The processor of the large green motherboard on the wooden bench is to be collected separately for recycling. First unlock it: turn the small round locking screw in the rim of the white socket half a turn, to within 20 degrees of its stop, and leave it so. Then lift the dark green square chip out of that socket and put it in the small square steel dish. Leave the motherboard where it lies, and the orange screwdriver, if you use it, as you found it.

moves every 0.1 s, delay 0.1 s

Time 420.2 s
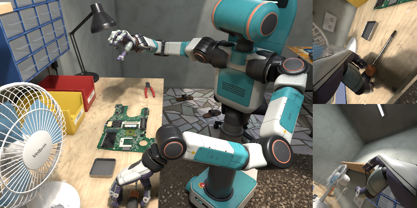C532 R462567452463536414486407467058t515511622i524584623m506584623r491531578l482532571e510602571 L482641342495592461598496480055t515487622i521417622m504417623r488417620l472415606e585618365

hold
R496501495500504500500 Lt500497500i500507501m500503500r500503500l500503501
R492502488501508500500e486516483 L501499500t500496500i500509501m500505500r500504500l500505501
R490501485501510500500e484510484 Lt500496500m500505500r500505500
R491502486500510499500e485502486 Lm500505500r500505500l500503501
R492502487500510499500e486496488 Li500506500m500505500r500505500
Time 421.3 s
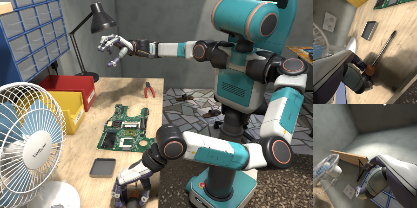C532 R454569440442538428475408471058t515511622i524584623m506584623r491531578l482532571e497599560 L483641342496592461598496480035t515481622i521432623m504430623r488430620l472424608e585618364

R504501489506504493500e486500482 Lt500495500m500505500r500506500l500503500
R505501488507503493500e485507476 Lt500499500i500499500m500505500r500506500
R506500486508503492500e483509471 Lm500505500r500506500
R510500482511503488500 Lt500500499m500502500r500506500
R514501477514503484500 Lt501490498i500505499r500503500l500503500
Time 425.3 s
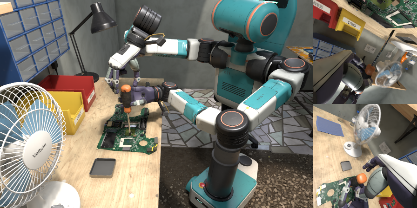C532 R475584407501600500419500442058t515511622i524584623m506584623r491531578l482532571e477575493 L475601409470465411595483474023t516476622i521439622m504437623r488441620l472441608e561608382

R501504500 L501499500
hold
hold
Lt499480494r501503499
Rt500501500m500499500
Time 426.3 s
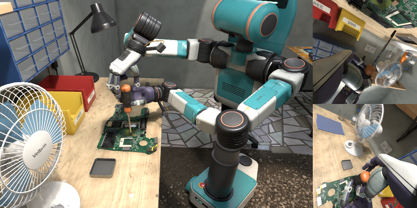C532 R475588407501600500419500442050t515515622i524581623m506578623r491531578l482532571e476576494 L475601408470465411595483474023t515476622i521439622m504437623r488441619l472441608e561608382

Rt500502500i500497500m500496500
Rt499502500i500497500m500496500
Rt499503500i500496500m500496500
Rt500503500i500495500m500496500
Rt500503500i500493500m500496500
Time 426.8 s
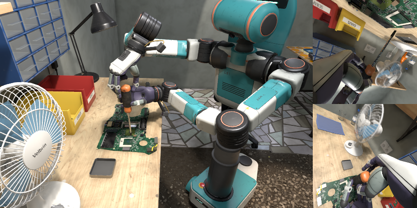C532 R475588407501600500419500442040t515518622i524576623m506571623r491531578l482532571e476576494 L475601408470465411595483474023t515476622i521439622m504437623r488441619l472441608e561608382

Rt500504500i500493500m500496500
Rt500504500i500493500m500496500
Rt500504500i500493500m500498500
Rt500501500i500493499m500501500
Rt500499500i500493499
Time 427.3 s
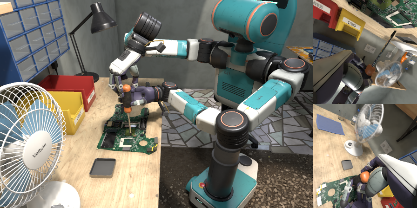C532 R475588407501600500419500442029t515522622i524565623m506568623r491531578l482532571e476576494 L475601408470465411595483474023t515476622i521439622m504437623r488441619l472441608e561608382

Rt500505499i500498500m500497499
Rt501514497i499495499m500493498r500499496l501500498
Rt501515497l502499496
Rt501515496i499493498m500493498r500499496
Ri498492498m500492497r500499496l502500496
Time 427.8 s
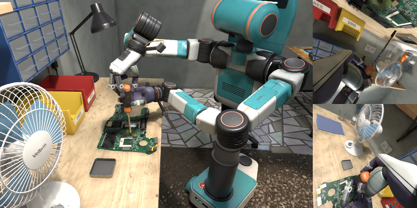C532 R475588407501600500419500442026t515524622i524564623m506567623r491531575l482531568e476576494 L475601408470465411595483474023t515476622i521439622m504437623r488441619l472441608e561608382

R500500500t502515495r500499496l502499496
Rr500499496l501499496
Rt502516495i499491498m499491497r500499496l501499496 Lt500485496i499507498m501504498r500502499
Rr500499496l501500497 Lt500495499i500502500m500501500r500501500
Rt502517495r500499496l501500497 Lt500501500i500499500m500499500r500499500
Rr500499496 Ll500499500
Rt501518495i498491498r500500496l500501498 Lt500501500i500499500m500499500r500499500l500498500
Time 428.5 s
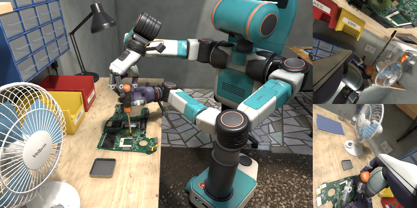C532 R475588407501600500419500442026t515524622i524563623m506567623r492528569l484530560e476576494 L475601408470465411595483474026t515478623i521437623m504436623r487440620l472441608e561608382

Rm500491497 Lm500499500r500499500
Ri498490498m500490497r500500497l500501499 Lt499503500i500497500m500497500r500497500l500495500
Rt502519494r500500497 Lt500505499i500491500m500492500r500492500l500490500
Lt500506499i500487500m500489500r500485500l499488500
Rt502520494 Lt500503500m500490500r500487500l501491499
Rt502521494m500490496 Lt500501500r500491500l501491499
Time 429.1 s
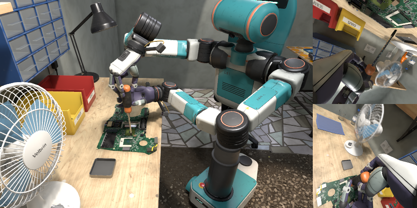C532 R475588407501600500419500442025t515524622i523563623m506566623r492528565l483531557e476576494 L475601408470465411595483474039t515483622i521428623m504428623r487431620l472430608e561608382

Ri499490497 Lt500499500m500498500l501493499
L501500502
L504504510
L507508520e496513513
L511511528503499499500e496523520
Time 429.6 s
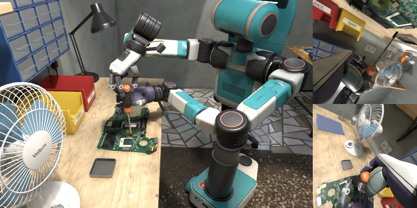C532 R475588407501600500419500442025t515524622i524563623m506566623r492528564l483531557e476576494 L475602410470465411595483474045t515483622i521423623m504422623r487422620l473420607e560609383

R500499501500501500500 L514513529507497499500e496528525
R496500502500506499500 L514513517515495498500e499525522
R491501504499512499500e501493501 L512510502522494496500e501518514
R486502506499519499500e501486504 L512508494524493495500e499505506
R483502508499524499500e502481503 L512508493524492495500e497495501
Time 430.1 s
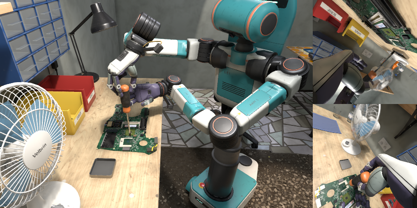C532 R473588408502600499413501450025t515524622i524563623m506566623r492528564l483531557e476575494 L482609420475487404596485477045t515483622i521423623m504422623r487422620l473420607e559621393

R484502507499526499500e504479500 L511508494525492495500e497492498
R487503506499527499500e505479496 L512508494525492496500e498492495
R493504503499526499500e506479492 L512508492525493496500e500493493
R499503501499526499500e507479488 L511509490525493495500e504495490
R501503500499526499500e508479486 L509514484524493495500e509498485
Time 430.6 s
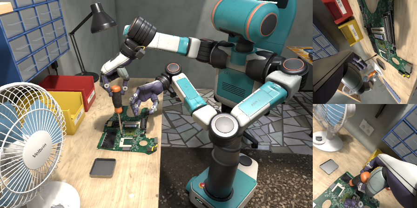C532 R465590411503600496400503497025t515524622i524563623m506566623r492528564l483531557e479564493 L489616416490535407597485484045t515483622i521423623m504422623r487422620l473420607e558618391

R501504500499526499500e509480486 L506520477523493496500e515507483
R500504500499523498500e509481488 L504526470522493496500e520515483
R500502500499519499500e509482490 L502529468520494496500e522509478
R501500501499514500500e507487493 L502526471517495497500e521499475
R501500501499509500500 L502522476514496498500e518494477
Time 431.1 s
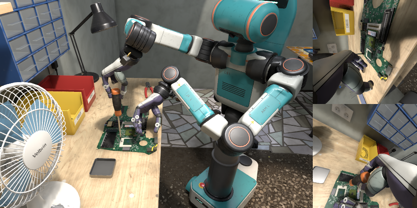C532 R465593411503600492409506541025t515524622i524563623m506566623r492528564l483531557e483553486 L492630403506571430598482489045t515483622i521423623m504422623r487422620l473420607e567621382

R500500501500504499500e502496497 L501518486508497499500e512495484
R500500500 L500513494504499499500e506498492
R501499500500500500500 L500506498e503500497
Le501500499
hold
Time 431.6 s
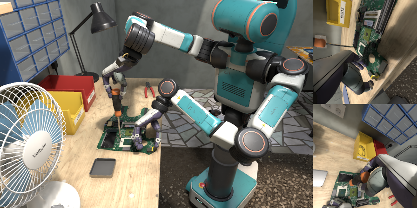C532 R465593411503600492413506549025t515524622i524563623m506566623r492528564l483531557e485551485 L493639397511581442598480491045t515483622i521423623m504422623r487422620l473420607e573619374

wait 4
L501499501
hold
L500499501
hold
hold
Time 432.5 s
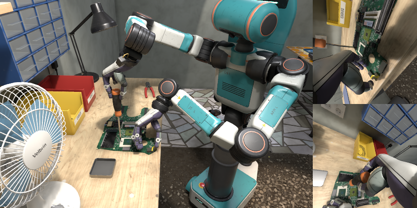C532 R465593411503600492413506549025t515524622i524563623m506566623r492528564l483531557e485551485 L493639397510581442598481491045t515483622i521423623m504422623r487422620l473420607e573619374

R500500500501500500500
R500501500503500499500m499489496e503495497
R500501501e504492497
R500500501501500500500e504492499
Re503494499
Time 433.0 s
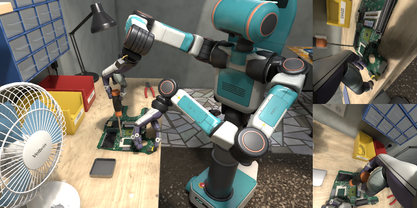C532 R465594411504600495413506549025t515524622i524563623m506566623r492528564l483531557e485549484 L493638397510581442598481491045t515483622i521423623m504422623r487422620l473420607e573619374

R500500500
Re503494500
R500501500
R501500500e504492500
Re504492500
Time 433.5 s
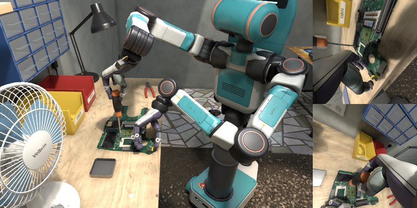C532 R465594411503600495413506549025t515524622i524563623m505566623r492528564l483531557e487546484 L493639397510580442598481491045t515483622i521423623m504422623r487422620l473420607e573619374

R501500501
R500501500e503495500
R500501500
hold
hold
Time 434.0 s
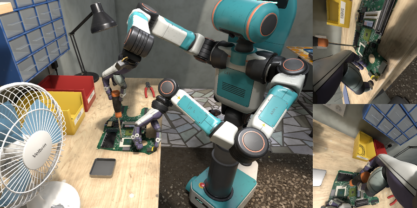C532 R465595411503600495413505549025t515524622i524563623m505566623r492528564l483531557e489543484 L493639397510580442598481491045t515483622i521423623m504422623r487422620l473420607e573619374

hold
R503501500500506501500
R505501500500513501500e507494488
R505501500501516501500e510491485
R504501500500516501500e508494486
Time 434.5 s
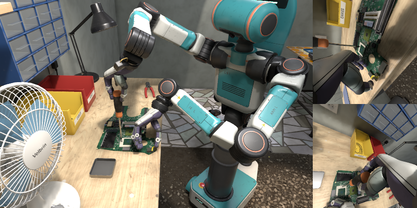C532 R466595411502600495420505560025t515524622i524563623m505566623r492528564l483531557e490542481 L493638397510580442598481491045t515483622i521423623m504422623r487422620l473420607e573619374

R503501500500516500500e506498487
R502501500500516500500e507498487
R503501499500515500500e509495487
R502500498501514499500
R498500491505509498500
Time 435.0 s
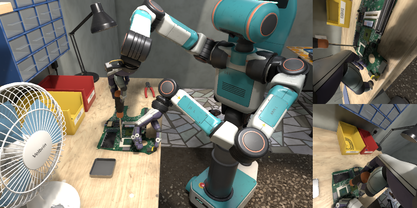C532 R468595411500600495441504580025t515524622i524563623m505566623r492528564l483531557e495539474 L493638397510580442598481491045t515483622i521423623m504422623r487422620l473420607e573619374

R495500484509503497500
R495501480511500497500
R495502482510500497500e522512459
R496501490506503498500e520505471
R499501498501504500500e509500489
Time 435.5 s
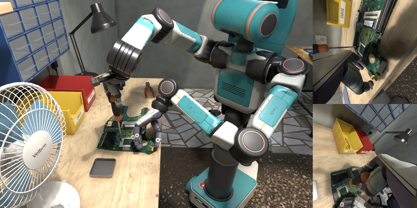C532 R465595403505599511446494584025t515524622i524563623m505566623r492528564l483531557e502545456 L493639397510581442598481491045t515483622i521423623m504422623r487422620l473420607e573619374

R502500508496503502500e495491515
R505500516491501503500
R507500520489500504500
R508501519490498504500
R504501511494493502500
